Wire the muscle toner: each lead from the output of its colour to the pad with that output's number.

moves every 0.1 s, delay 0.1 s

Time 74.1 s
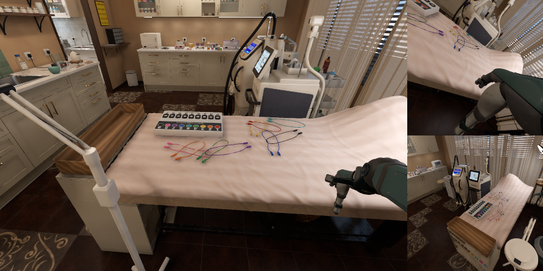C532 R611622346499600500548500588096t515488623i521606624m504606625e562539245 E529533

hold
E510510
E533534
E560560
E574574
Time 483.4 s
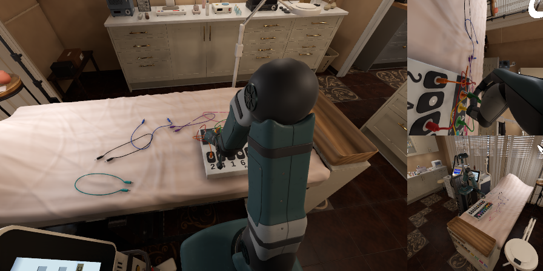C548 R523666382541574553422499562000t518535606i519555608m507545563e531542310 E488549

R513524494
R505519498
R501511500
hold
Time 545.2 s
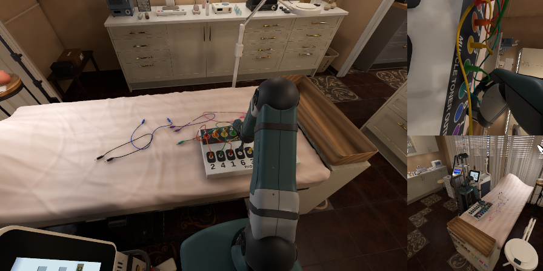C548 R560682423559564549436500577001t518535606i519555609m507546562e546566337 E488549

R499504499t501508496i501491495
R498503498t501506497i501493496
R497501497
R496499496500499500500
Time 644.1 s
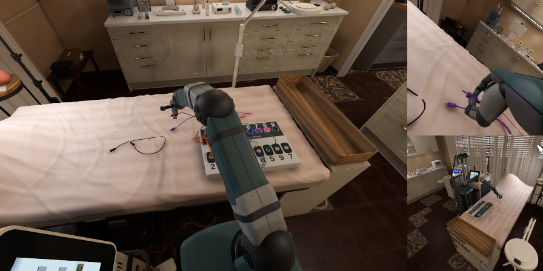C548 R462667433489599497474500597000t520534607i519553609m507545563e509573336 E488549

R490448503501494497500
R490449503501494497500
R490448503501494497500
R490449503501494497500
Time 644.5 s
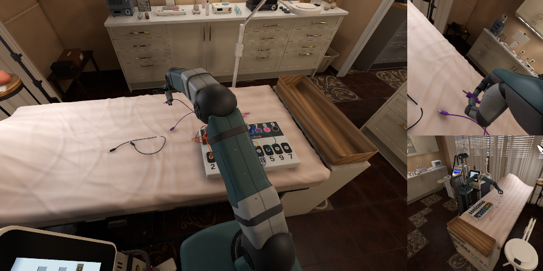C548 R457644435494600498466500594000t521534607i519553609m507545563e509568333 E488549

R489449502503495498500
R489449500504495499500
R490449498507496501500
R490449497510496503500
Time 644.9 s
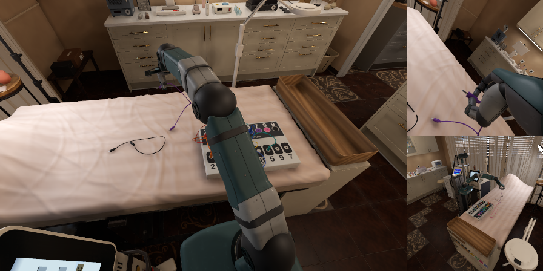C548 R453619436497600503458496590000t521534607i519553609m507545563e509564329 E488549

R489449494512497505500
R489451492513497506500
R489452491515498507500
R490451491516498509500
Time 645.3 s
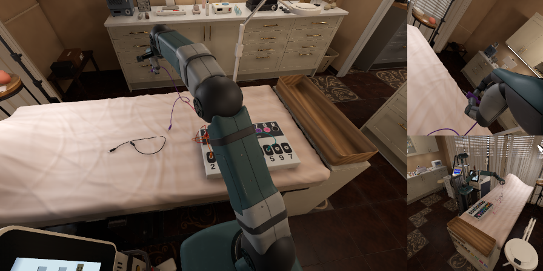C548 R448600434491598518455480587000t521534607i519553609m507545563e510557323 E488549

R490451490516498509500
R489453490516498509500
R489455491515498509500
R491456493513498508500
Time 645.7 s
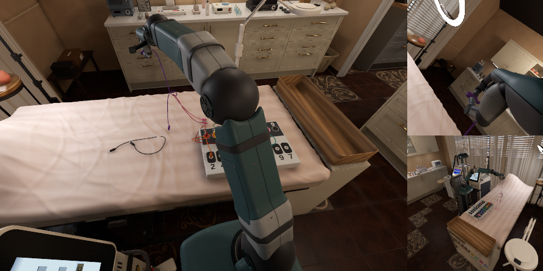C548 R443578431477589541457454577000t521534607i519553609m507545563e514547312 E488549

R495459496508499504500
R498462498
R499466500
R500468500
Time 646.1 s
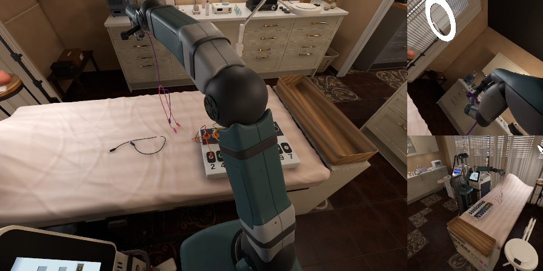C548 R441560429471581551459441570000t522534607i519553609m507545563e515545309 E488549

R500469500
R500470500
R500472501
R500475501
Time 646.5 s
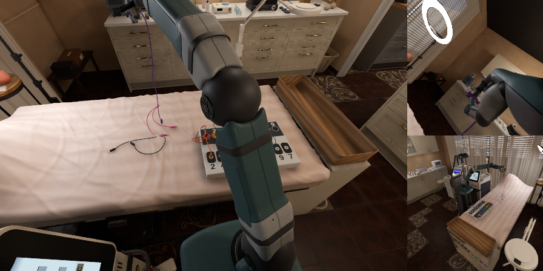C548 R440545429471581550459442570000t522534607i519553609m507545563e513548313 E488549

R500485500
hold
hold
hold
